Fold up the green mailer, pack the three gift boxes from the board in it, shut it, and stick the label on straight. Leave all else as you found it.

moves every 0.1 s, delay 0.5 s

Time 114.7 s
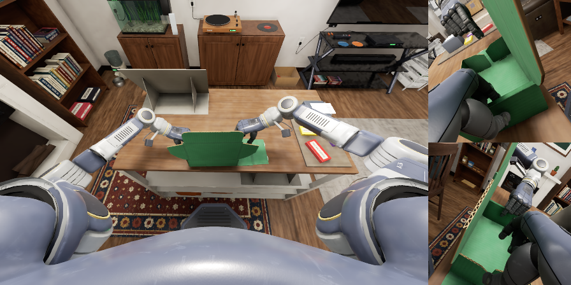C559 R525638328473594480404473501040t515509624i515584625m506544574r490540566l478539560e609583288 L467654330522596484402522497000t517463623i517445624m506454562r490457556l479459551e393602280 E500560

R541510515508508508500e506516455
R539522512506505507500e501517466
R537532509503502507500e496518476
R534538506501501507500e493518484 Lt503478490l500499500
R522540502500500504500e494515487
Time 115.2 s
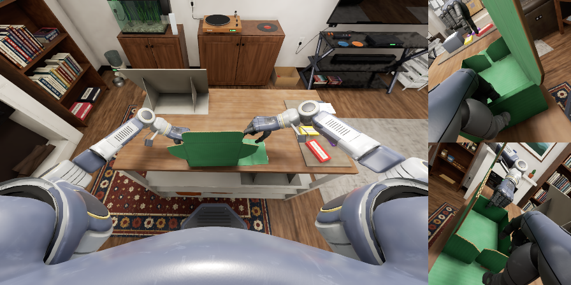C559 R539635334462593497408463510040t515509624i515584625m506544574r490540566l478539560e615586276 L467654330522596484402522497000t517463623i517445624m506454562r490457556l479459551e392602280 E500560

R508537498500500502500e495513486
R500528499
R497519502
R494510503
R491505503
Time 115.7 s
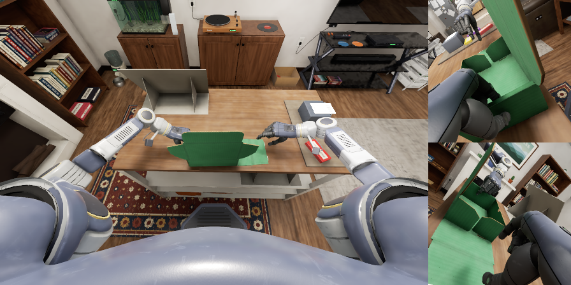C559 R559649338450586508415449513040t515509624i515584625m506544574r490540566l478539560e612597267 L467654330522596484402522497000t517463623i517445624m506454562r490457556l478458551e392602280 E500560

R489504502
R489502502
R491499502t500501501
R493494502
R494489502t502507501e510493482
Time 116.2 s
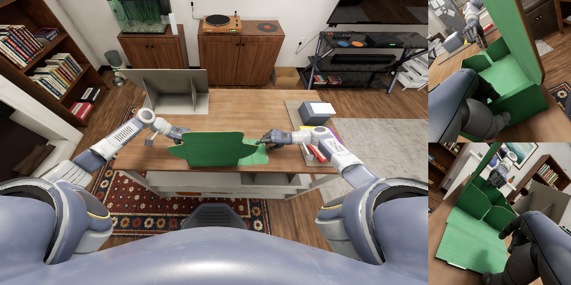C559 R558659337449586508415448513039t515510624i515584625m506544574r490540566l478539560e608602268 L467654330522596484402522497000t517463623i517445624m506454562r490457556l478458551e393602281 E500560

R494485502t502510501
R492484502t502512500
R489482502t503514500
R486483502t503516500
R484486502t504518500
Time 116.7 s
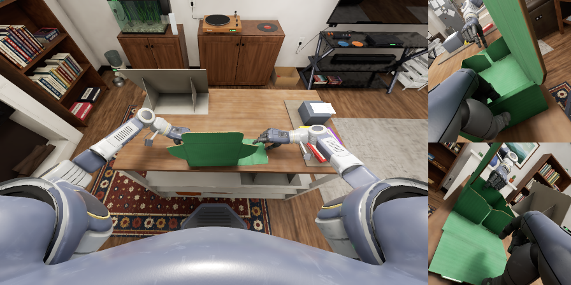C559 R555656337450586508415449513048t513501624i515584625m506544574r490540566l478539560e608602267 L467654330522596484402522497000t517463623i517445624m506454562r490457556l478458551e392602280 E500560

R488492502t503518500
Rt503518500
Rt503516500
hold
hold
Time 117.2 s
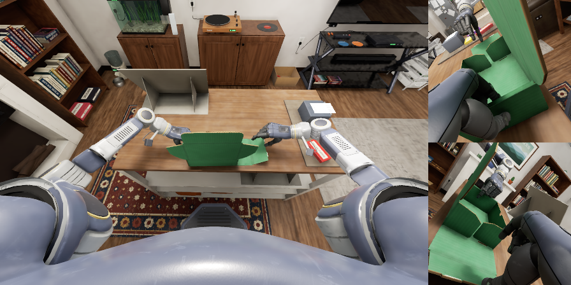C559 R551646337450586508415450513046t514502624i515584625m506544574r490540566l478539560e611598265 L467654330522596484402521497000t517464623i517445624m506454562r490457556l478458551e392602280 E500560

Rt502507499
Rt501504499
Rt501501500
R501504502t500498501
R510500502t500497501e507495483
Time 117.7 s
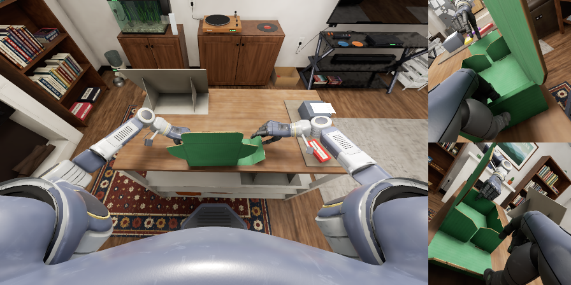C559 R550643337450586508415450513034t516515624i515584625m506544574r490540566l478539560e612597265 L467654331522596484402521496000t517464623i517445624m506454562r490457556l478458551e392602281 E500560

R520504502t500496501e507495483
R527517503t499494500e503500485
R522529504t499494500e498506489
R511536505e495510493
R498531506t499498500e495510494
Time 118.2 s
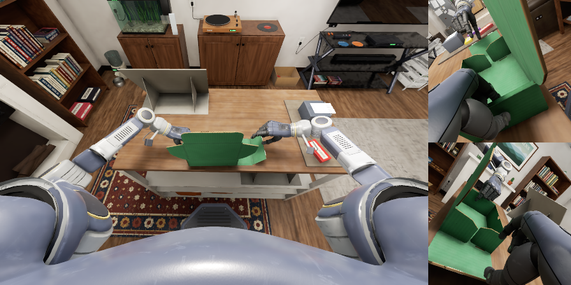C559 R551643337450586508415449513032t516517624i515584625m506544574r490540566l478539560e612597265 L467654330522596484402522497000t517464623i517445624m506454562r490457556l478458551e392602281 E500560

R487520507
R481507506
R480497505499500500500
R481487504497500501500
R484477504496499501500e511489488
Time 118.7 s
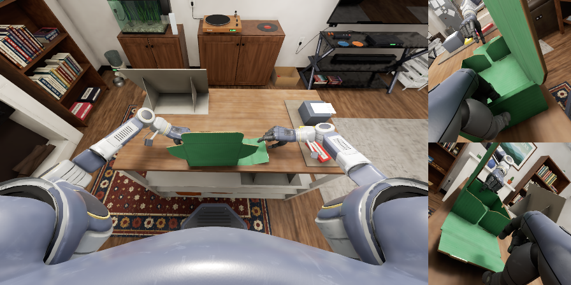C559 R560655337449585508416448513039t516510625i515584625m506544574r490540566l478539560e610599267 L467654330522596484402522497000t517463623i517445624m506454562r490457556l478458551e392602280 E500560

R485472504495499501500e513485490
R483472504494499502500e512486491
R481474504494500503500e510489491
R478476504494500503500t501503500
R475479504494499502500
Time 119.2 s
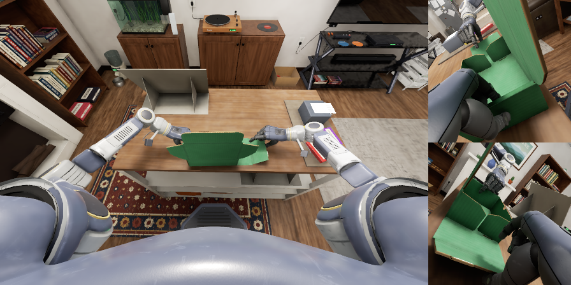C559 R550653338448585505416448514040t515508624i515584625m506544574r490540566l478539560e608602269 L467654330522596484402522497000t517463623i517445624m506454562r490457556l478458551e392602280 E500560

R473482504494499502500
R471484504494500502500t501504500e505493499
R469488504494501501500e504492502 Lt504478491i503522489
R467492504494500501500e501495503
R466497505494500501500t501503500e498498505
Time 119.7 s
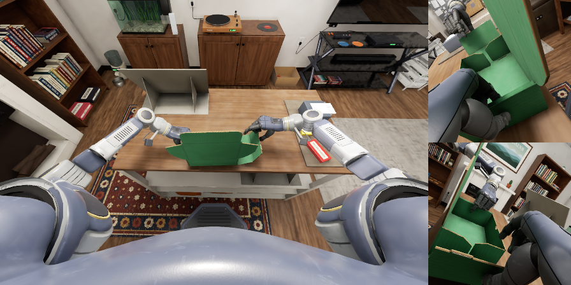C559 R539637339445583496417447519041t515507624i515584625m506544574r490540566l478539560e611595272 L467654330522596484402522496000t517463623i517445624m506455562r490457556l478458551e392602280 E500560

R473501504495501501500e500500501
R487502503
R498502503
hold
hold
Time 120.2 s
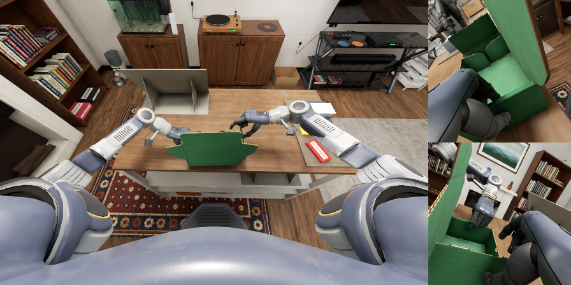C559 R522629339443581486418447524040t515509624i515584625m506544574r490540566l478539560e609593280 L467654330522596484402522496000t517464623i517445624m506455562r490457556l478458551e393602280 E500560

Rt500501500
R503503503t500505500i500495500
R518505502503500500500t500512500i500488500
R534508502506500499500i500488500e516498470
R541513502507500499500t499501500i500488500e515498468
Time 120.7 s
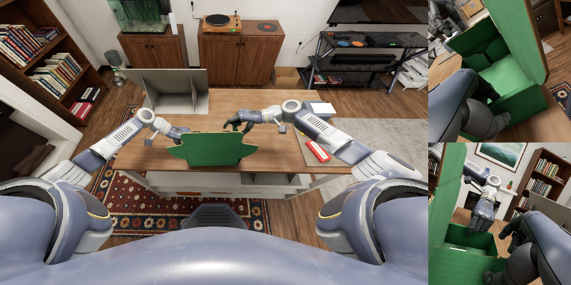C559 R517628339443580484419448527039t515510624i515584625m506544574r490540566l478539560e607593284 L467654330522596484402522497000t517464623i517445624m506455562r490457556l478458551e392602280 E500560

R540517501507499498500t499498500i500497500
R537521501507499498500t500504499i501496499m500500499r500500499l501501499
R535522502506500498500m500500498r500500498l501501498
R534514503t501510499i501493499m500500497r500500497l501500497e509498477
R533504503t500509499i500493499m500500497l500500497e511491482
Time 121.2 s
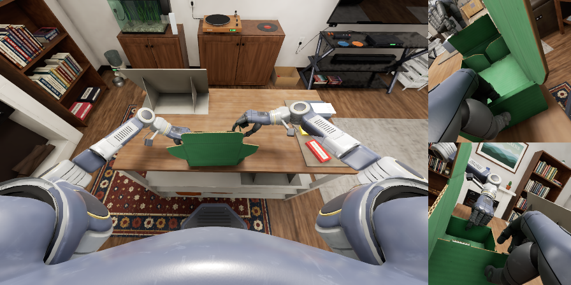C559 R527630339443582489419447524023t516520624i515573625m506544574r490540566l478539560e609593279 L467654330522596484402522497000t517464623i517445624m506454562r490457556l478458551e393602280 E500560

R532495501498496498500t500509499i500492499m500500497r500501498e513485488
R529488499496492496500t499501501i499500501m500500503r500500503l500500503e513479495
R526487498494489494500t499500501e512475502
R523488498493488493500t500503500i500498500m500500503l500500502e509475505
R513494499495491496500t501515496i502485496m500500498r499500498l500500498e507484498
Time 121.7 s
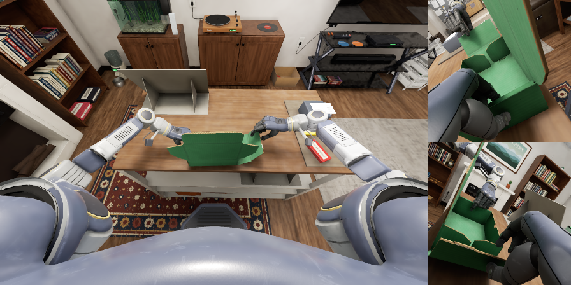C559 R547638339445584497417447518014t516525624i516565624m506544572r490540563l479539558e611596271 L467654330522596484402522497000t517464623i517445624m506454562r490457556l478458551e393602280 E500560

Rt500502500i500498500m500500501r499500500l500500499
R501502503t500495502i499506502r500500501l500500501
hold
R499506503t500496501i499505501
R493527502501501505500
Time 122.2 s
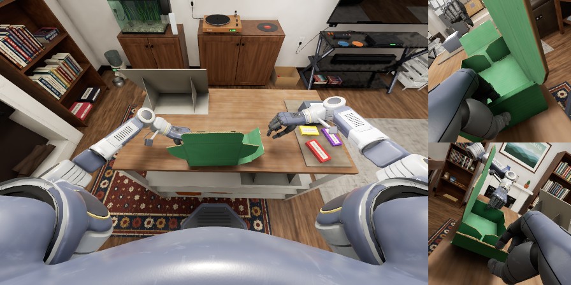C559 R562632336454587482411455508006t515532624i516561625m507543573r490540566l479539559e614585277 L467654330522596484402522497000t517464623i517445624m506454562r490457556l478458551e392602280 E500560

R487547501502502509500e492531484
R484547501502502510500e490530485
R483536500501502508500e493523484
R481517499500501505500e500514480
R479499498500501502500e507505477
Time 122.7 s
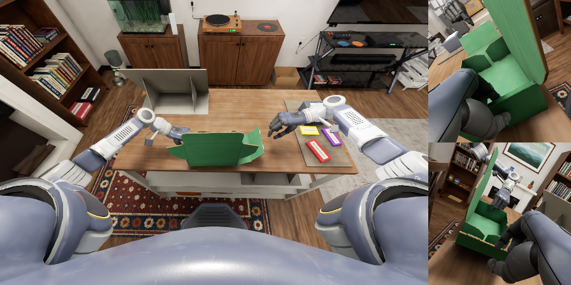C559 R562633335454587481411454507008t515530625i515563626m507544575r490540566l478539560e614584279 L467654330522596484402522497000t517464623i517445624m506454562r490457556l478458551e393602280 E500560

R474489498e510501476
R470487499e510499479
R469489499500500499500e509499483
R470492500e507499485
R473496501500499499500
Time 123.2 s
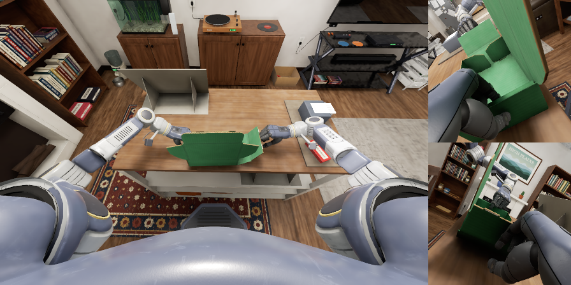C559 R551649334441579484419442509008t515530624i515563626m507544575r490540566l478539560e606598278 L467654330522596484402522497000t517464623i517445624m506454562r490457556l478458551e392602280 E500560

R476500501500499498500
R479502502500500497500i500502500
R481504502500500496500
R485505503500499494500e507492497
R489505503500498491500i499506501
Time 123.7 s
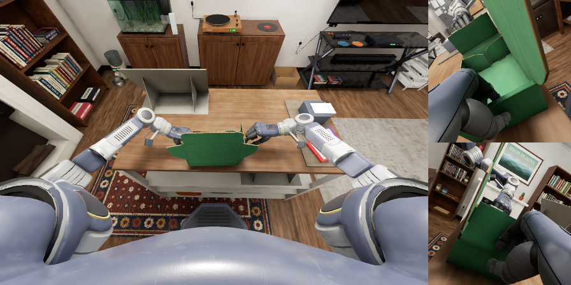C559 R535643332442580485419442509008t515530624i515563625m507544575r490540566l478539560e608598276 L467654330522596484402522497000t517464623i517445624m506454562r490457556l478458551e393602280 E500560

R491507503500498489500i499508502
R492509502500498488500i498510503
R494511503500498488500i498512503
R495513503500498488500i498511503
R496514503500498488500i499507502e506481507
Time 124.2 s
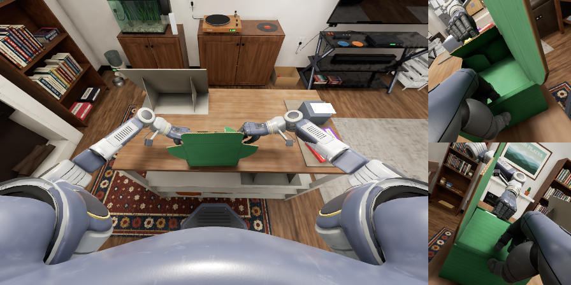C559 R526643332449585484414450507005t515530624i516558623m507544575r490540566l478539560e606598279 L467654330522596484402521497000t517464623i517445624m506454562r490457556l478458551e392602280 E500560

R497514503500497488500
R498515503500497486500i499500500
R497515503500498485500i500499500
R498514503500498485500i500497499
R498512503501498487500i500496499
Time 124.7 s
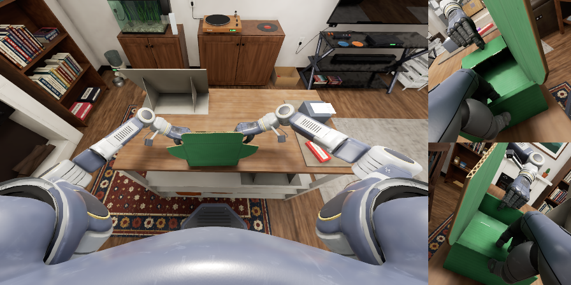C559 R523646331469594483405469504011t515530625i515568626m507544575r490540566l478539560e607591286 L467654330522596484402522497000t517464623i517445624m506454562r490457556l478458551e393602281 E500560

R499509503501498492500i500496499
R501506503500499496500t499502499i500496499
Rt499503499i500496499
hold
Rt500505499i501495499m500500499
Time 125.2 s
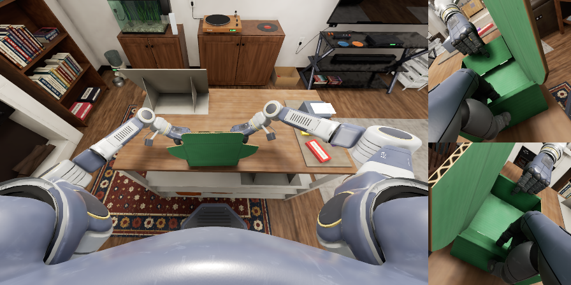C559 R523651331494598482400494499012t515529625i514568626m507544575r490540566l478539560e604582297 L467654330522596484402522497000t517464623i517445624m506454562r490457556l478458551e393602280 E500560

Rt501508498i502491498m500500497r500500497l501500498
Rt501514496i502486496
R503504503499500501500t502523492i504477492m500500497r500500497l501500497
R505502503t503530488i505471487m500500497r500500497
R504500503500501502500i505475489m500500497r500500497l500500497e513494488
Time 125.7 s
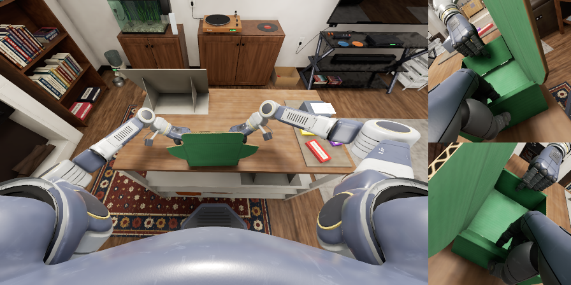C559 R523652331499599483400499498012t515528624i515566626m507544575r490540566l478539560e602580299 L467654330522596484402522497000t517464623i517445624m506454562r490457556l478458551e393602280 E500560

R504500503500501502500i504474488m500500497r500500497e512494489
Rm500500497r500500497l500501498e511494490
Rm500500497r500500497l500501498
Rm500500497l500501498
hold
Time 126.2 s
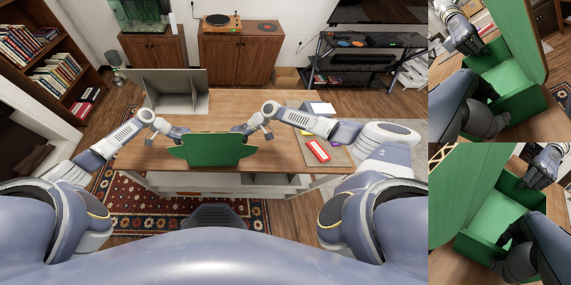C559 R524652331498598483400497498003t516534623i516560624m507544570r490540562l479539556e603580298 L467654330522596484402522497000t517464623i517445624m506454562r490457556l478458551e393602280 E500560

Rt503524490m500500497r499501499l500501498
hold
hold
Rm500501499r500501499l500501499
hold
hold
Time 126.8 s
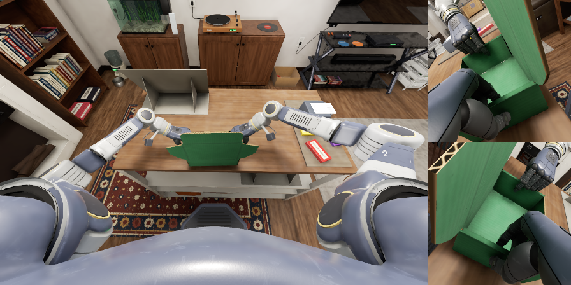C559 R524652331496598483400495499002t515535623i516561625m507544565r491540558l479540553e604580297 L467654330522596484402522497000t517464623i517445624m506455562r490457556l478458551e393602280 E500560

Rt504524490r500502499
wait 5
R503504503500500503500t503519493i503478491
R504505503500501507500t503515495i503482493
R504506504500502508500t503513496i503485495
R503506504500501508500t502510497i502486495
R503508503500501506500t502508498i502487496
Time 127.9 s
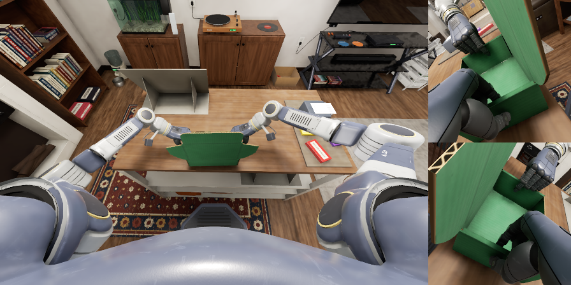C559 R524652331496598483400495499003t516535623i516561625m507545562r490543556l478542551e604580297 L467654330522596484402522497000t517464623i517445624m506455562r490457556l478458551e393602280 E500560

R502509503499501505500t501507498i501488496
R502510504t502506498i502488496
R502510504t501506499i501489497
R501511503t501505499
R501512503
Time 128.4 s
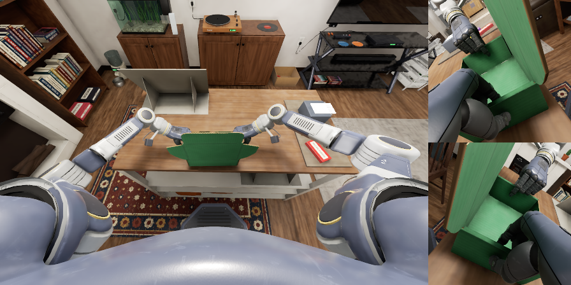C559 R524653331483597483402482501003t516535623i515562625m507545562r490543556l478542551e605586292 L467654330522596484402522497000t517464623i517445624m506454562r490457556l478458551e393602280 E500560

R502513504i501490497e508497491
R502513503e508497491
R502514503t500507498i502490497e507499491
R502516503e507500490
R502517503
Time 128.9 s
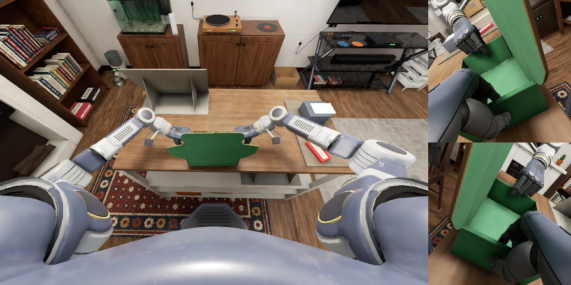C559 R524654332478596482402478501004t516534623i515562625m507545562r490543556l478542551e605590291 L467654331522596484402522497000t517464623i517445624m506454562r490457556l478458551e393602281 E500560

R502518503
R503519503
R503520503
hold
R503520503
hold
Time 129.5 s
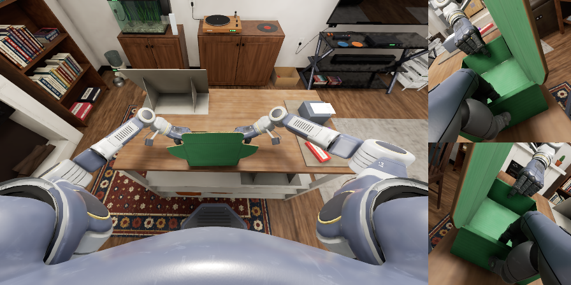C559 R524654332478596483403478501005t517534623i516562625m507545561r490543555l478542551e605589291 L467654331522596484402522496000t517464623i517445624m506454562r490457556l478458551e393602281 E500560

hold
R503517503t499504499i500495499m500500501
R503514503t500501500i500499500
R503511503t500499500i500501500
R503508503i500499500
R502505503i500499500
R502502503
R501500503499500497500
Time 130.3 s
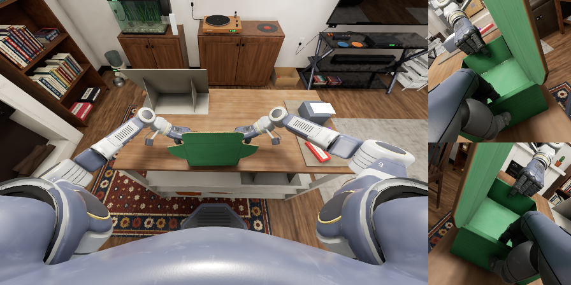C559 R524654332478596484402478501005t517533623i516562625m507546561r490544555l478542550e605590292 L467654331522596484402522496000t517464623i517445624m506454562r490457556l478458551e393602282 E500560

R499499503500499494500i501497499
R497499503500498492500i501495498
R496499503500498491500e504476509
R496500503500499490500i501494499
R496500503500499491500t498499501i499499500m499498512r500497511l501497509
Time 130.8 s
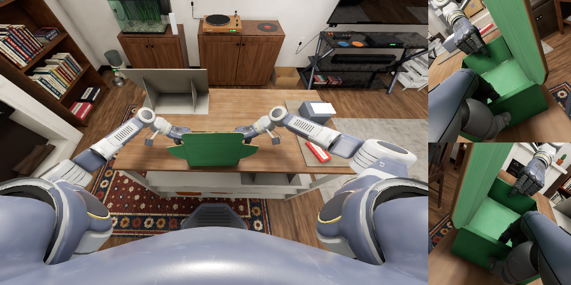C559 R525654331479596483402479501008t517532623i516565625m507546562r490543555l478542550e605589291 L467654330522596484402522497000t517464623i517445624m506454562r490457556l478458551e393602281 E500560

R498500503500499495500t499504499i500497499m499498511r500497509l501497508
Rt499508498i500496499m500499505r500499504l501499504
R500503503t500506498i500497499m500500498r500500497l500501498
Rt500505499r500500497
Rm500500497r500501498l500500498
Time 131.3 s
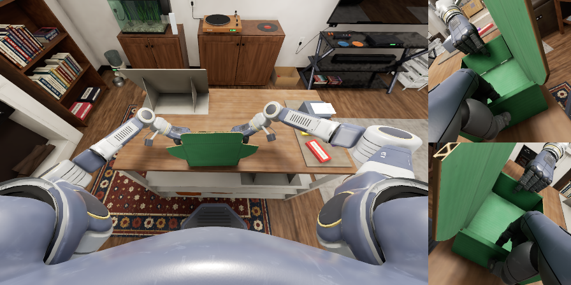C559 R524652331494598483400494499010t517530624i516565625m507546562r490543555l478542550e603581297 L467654330522596484402522497000t517464623i517445624m506455562r490457556l478458551e393602280 E500560

Rt501506499i501496499m500501498r500501498
R501502503t501514496i501489497
R502502503500500501500t502524492i503479493l500501499
R503502503500500502500t503529488i505473489m500500498r500501498l500501498
R503502503499500502500t503527488m500500497
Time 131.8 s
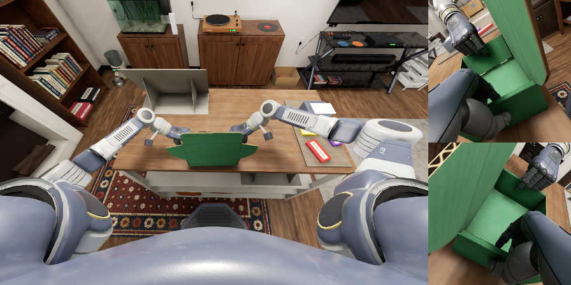C559 R523652331499599483400498498010t516530624i515565625m506543568r490541561l478540555e602579299 L467654330522596484402522497000t517464623i517445624m506455562r490457556l478458551e393602280 E500560

R503502503i505476489r500501498l500501498
R502502503500500501500i505475489m500501498r499501498
R502502503t503525489
Rl500500499
hold
hold
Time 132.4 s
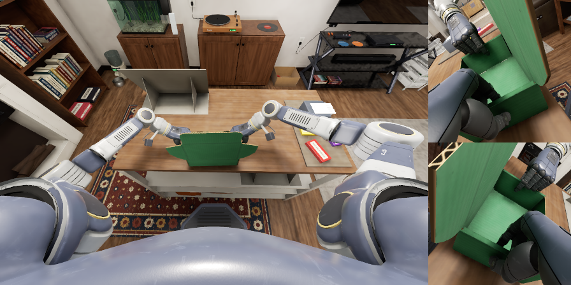C559 R524652331496598483400496498003t516535623i515561624m506544565r490542558l478541553e603580298 L467654330522596484402522496000t517464623i517445624m506455562r490457556l478458551e393602280 E500560

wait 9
R503502503500502506500
R504502503500503513500
R505503503499503516500e514519469
R504503503499503516500
R504503503500503516500
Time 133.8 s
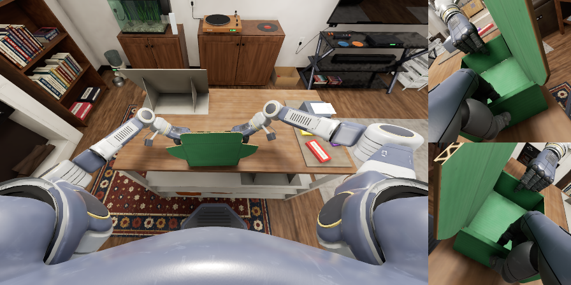C559 R524652331495598483400495498003t516536623i515562624m506545563r489543556l478542551e604581297 L467654330522596484402522497000t517464623i517445624m506455562r490457556l478458551e393602280 E500560

R503503503500503517500t503522490i505472487m500500499
R503503504499503517500
R503503503499502515500t503520492i505470487
R501503503500501510500e504509481
R500502503
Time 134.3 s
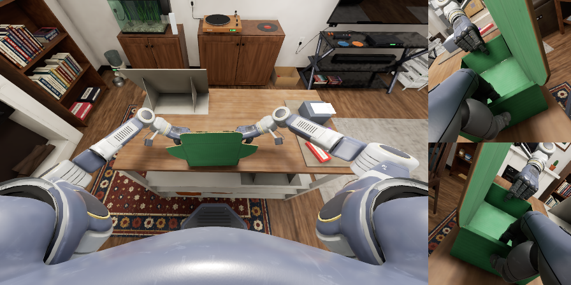C559 R525652331470594483405471503001t516538622i515563625m506545563r489543556l478542551e606590288 L467654330522596484402522496000t517464623i517445624m506455562r490457556l478458551e393602280 E500560

hold
Ri504474487
hold
hold
hold
